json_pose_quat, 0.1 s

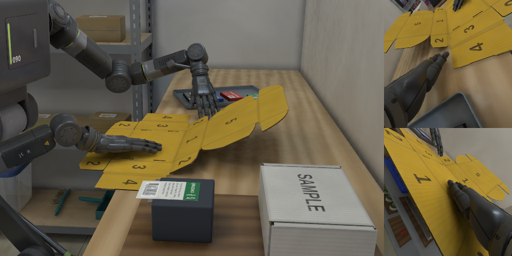R 395 -31 774, 25 24 -94, 66 66 35, 30, tips 56 104 74, 27 144 97, 4 154 101, -18 145 98, -40 123 85. L 486 395 813, 0 0 -100, -44 90 0, 30, tips 58 -103 74, 27 -144 97, 4 -153 102, -17 -145 97, -40 -123 85. Base. Camera 890 -1153 1302, -25 91 -32, 96 27 1
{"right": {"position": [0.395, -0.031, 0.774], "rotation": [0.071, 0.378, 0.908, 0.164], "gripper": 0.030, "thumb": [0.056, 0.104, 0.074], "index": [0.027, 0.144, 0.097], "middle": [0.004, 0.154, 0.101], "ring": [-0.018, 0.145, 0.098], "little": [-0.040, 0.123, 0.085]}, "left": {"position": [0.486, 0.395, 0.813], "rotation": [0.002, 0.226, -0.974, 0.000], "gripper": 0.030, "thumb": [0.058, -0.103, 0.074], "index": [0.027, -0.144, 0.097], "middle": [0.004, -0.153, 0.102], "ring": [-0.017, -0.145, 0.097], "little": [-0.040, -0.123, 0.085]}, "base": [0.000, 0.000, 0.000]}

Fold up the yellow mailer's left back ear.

{"right": {"position": [0.392, -0.033, 0.765], "rotation": [0.059, 0.381, 0.912, 0.143], "gripper": 0.015, "index": [0.027, 0.140, 0.101], "middle": [0.003, 0.147, 0.109], "ring": [-0.017, 0.142, 0.101]}, "left": {"position": [0.487, 0.395, 0.813], "gripper": 0.029, "thumb": [0.055, -0.104, 0.074], "index": [0.027, -0.143, 0.097], "middle": [0.004, -0.153, 0.101], "ring": [-0.017, -0.144, 0.097]}}
